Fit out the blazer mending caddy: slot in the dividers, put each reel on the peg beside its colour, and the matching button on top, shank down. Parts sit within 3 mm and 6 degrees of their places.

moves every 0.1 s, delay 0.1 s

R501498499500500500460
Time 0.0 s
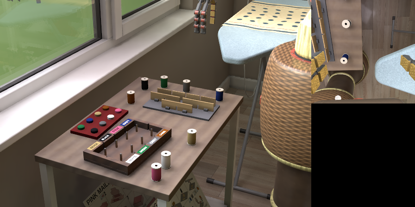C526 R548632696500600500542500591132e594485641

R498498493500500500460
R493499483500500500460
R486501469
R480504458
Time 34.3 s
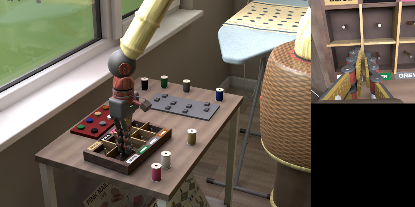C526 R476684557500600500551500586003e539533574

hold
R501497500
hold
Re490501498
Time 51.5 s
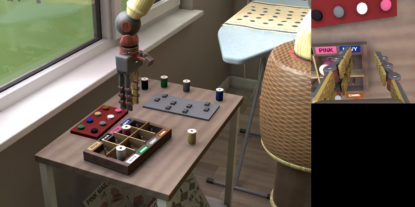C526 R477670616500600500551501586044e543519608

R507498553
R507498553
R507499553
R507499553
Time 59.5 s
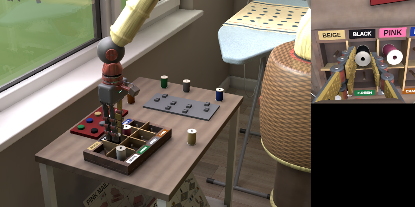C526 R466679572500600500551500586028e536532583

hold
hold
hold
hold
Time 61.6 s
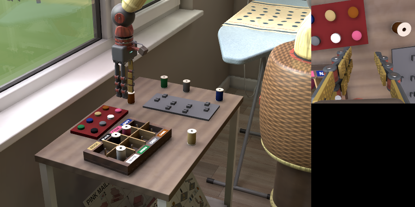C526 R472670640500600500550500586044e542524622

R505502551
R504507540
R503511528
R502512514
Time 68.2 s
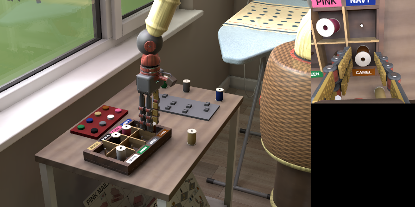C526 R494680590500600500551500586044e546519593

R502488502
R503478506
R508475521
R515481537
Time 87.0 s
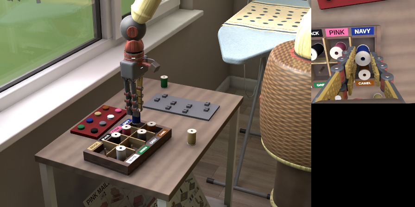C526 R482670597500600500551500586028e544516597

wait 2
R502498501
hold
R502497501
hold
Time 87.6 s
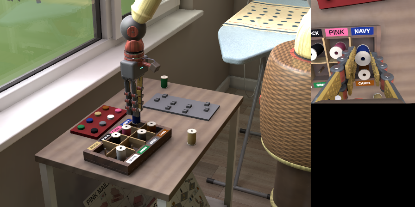C526 R482670597500600500551500586028e544516597

hold
R501501501
R501503501
R502507500
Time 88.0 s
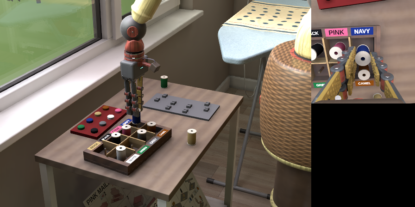C526 R482671598500600500551500586028e544517598

R502510500
R502513500
R501513501
R501510501
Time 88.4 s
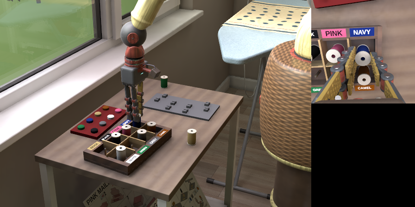C526 R482678598500600500551500586028e542521598

R501507500
R502503500
hold
hold
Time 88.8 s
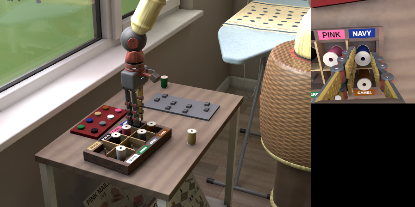C526 R482679598500600500551500586028e541523598

hold
R501498501500500500516
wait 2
R501498500
hold
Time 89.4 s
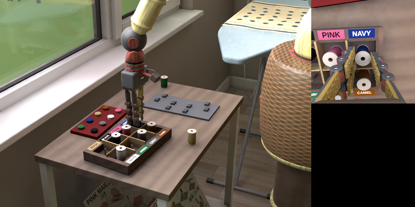C526 R482679598500600500551500586036e541523598

hold
hold
hold
R502488502
R503478506
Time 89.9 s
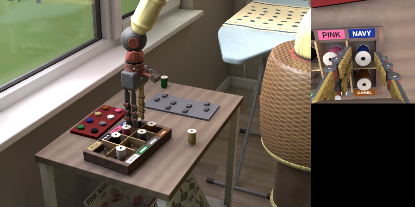C526 R482679598500600500551500586044e541522598

R506475521
R511481538
R513489550
R515496554
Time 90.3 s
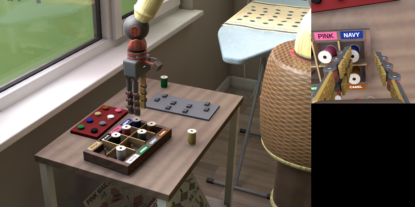C526 R485670609499600500551500586044e546515606

R515499554
R514498554
R515498554
R515498554
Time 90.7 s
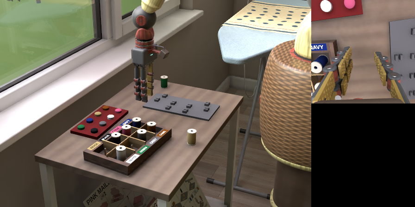C526 R490670633500600500551500586044e549515620

R515499555
R515499555
R514498554500500500500
R514498554
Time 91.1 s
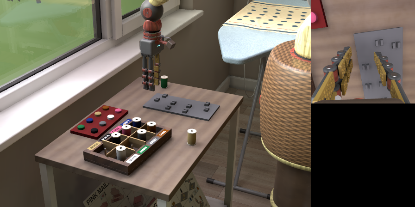C526 R496670657500600500551501586044e553516634

R515499555
R515499555
R514499554
R513502551
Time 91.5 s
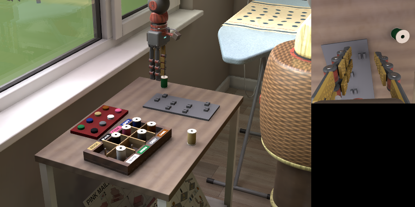C526 R502670681500600499551501586044e558519648

R511507540
R508512527
R504512514
R501508504
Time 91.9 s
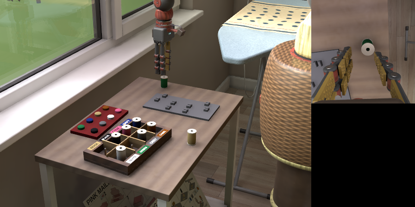C526 R506675697500600499551501586044e559525656

R500503499
hold
hold
hold
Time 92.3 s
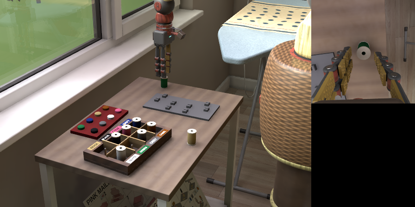C526 R506677697500600500551500586044e558526656

hold
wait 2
R500498498
hold
hold
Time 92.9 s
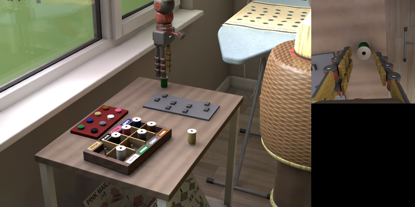C526 R506677697500600500551500586044e558526656

hold
R501501501
R500504503
R500505502
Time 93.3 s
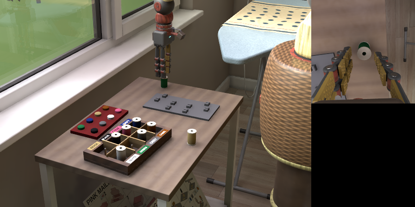C526 R506678698500600500551500586044e558527656

R501504500
R501505499
R501506499500500500477
R501506499
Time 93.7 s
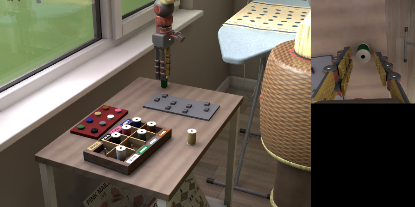C526 R506681698500600500551500586044e557529657

R500504500
hold
R501499499
hold
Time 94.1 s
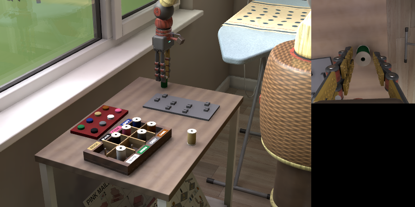C526 R506682698500600500551500586031e557530658

hold
hold
hold
R500487498500500500492
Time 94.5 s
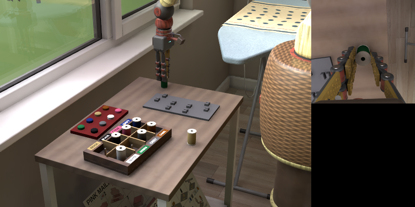C526 R506682698500600500551500586028e557530658

R500475494
R497465482
R495464468
R492469457
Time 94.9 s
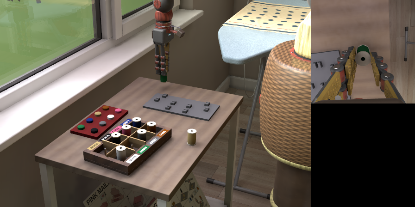C526 R505670691499600500551500586028e559520651

R490478449
R489487446
R489492445
R490496445
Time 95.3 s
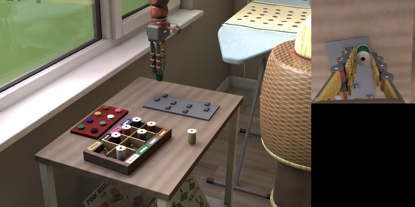C526 R500664668500600500551500586028e557512637

R490497445
R490498445
R491499445
R490499445500500500500
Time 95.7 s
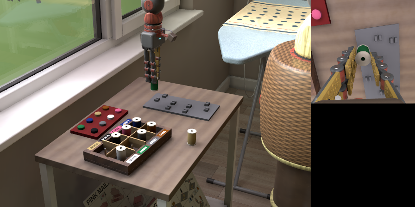C526 R495663644500600500551500586028e554510624

R489498445
R490499445
R490499446
R490499446
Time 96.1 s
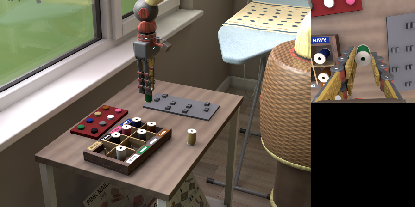C526 R490664619501600501551499586028e551509609

R490498446
R490498445
R489498445
R489498446
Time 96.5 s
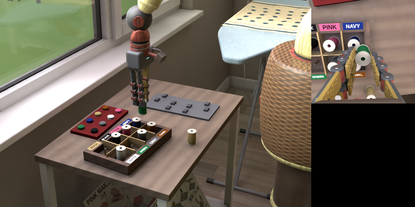C526 R485663595501600501551499586028e549511596

R490499446
R490501446
R490503449
R492508460
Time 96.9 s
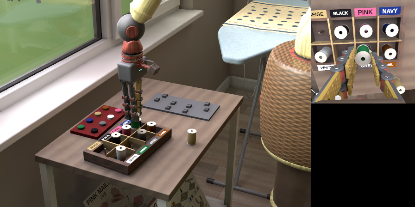C526 R481665571501600501551499586028e547515583

R496512474
R499512488
R500509497
hold
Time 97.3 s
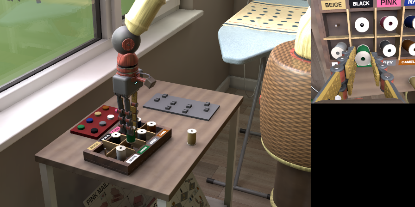C526 R479670564501600500551500586028e544519578

hold
R501498500
hold
hold
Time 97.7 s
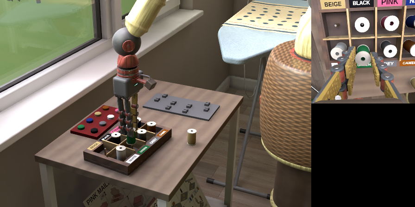C526 R479670564500600500551500586028e544520578

hold
R502498502
hold
hold
hold
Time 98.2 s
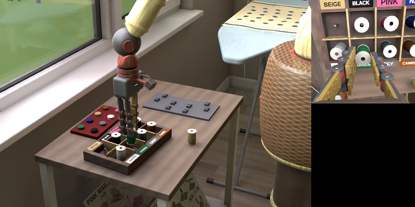C526 R479670564500600500551500586028e544520579

R502499500
R502502500
R502507500
R501510500
R501513501500500501500
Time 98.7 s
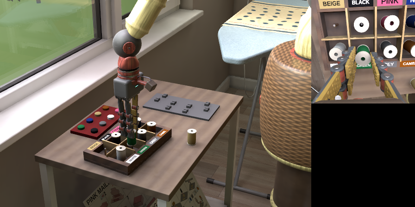C526 R480673564501600500551500586028e543522578

R501513501
R502510500
R502506500
hold
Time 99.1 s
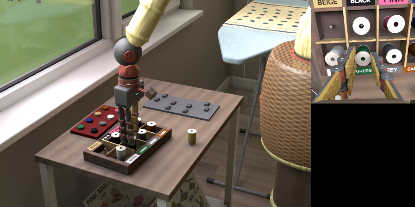C526 R479679564500600500551500586028e541525578

R501499501
hold
hold
R501498500500500500516
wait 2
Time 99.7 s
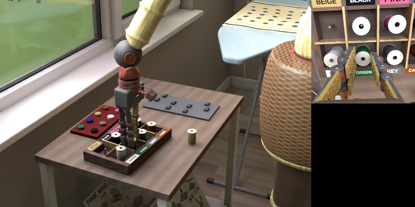C526 R479679564500600500551500586028e541526578

hold
hold
hold
hold
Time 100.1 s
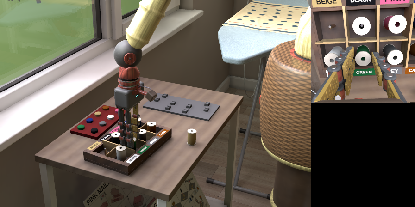C526 R479679564500600500551500586042e541526578

hold
hold
hold
R503488501
R507478503
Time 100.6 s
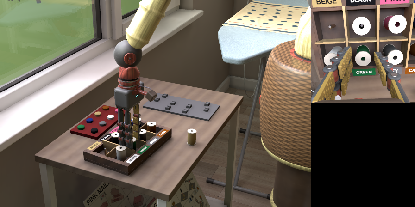C526 R480678564500600500551500586044e542525578

R520477508
R537483514
R548490518
R551495519
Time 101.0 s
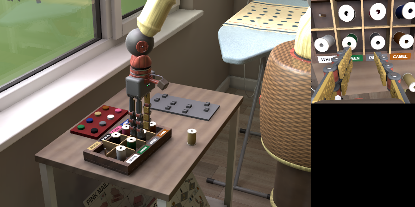C526 R493671569499600500551501586044e550514581

R553498519
R552499519
R552500519
R550501519
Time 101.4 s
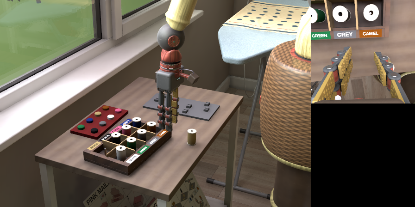C526 R515671578499600500551501586044e558506585

R540505515
R528509510500500499500
R515510505
R506508502
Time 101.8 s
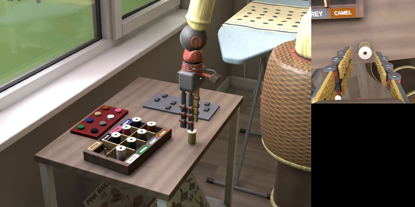C526 R528675582500600500551500586044e560506587

R501504501
hold
hold
hold
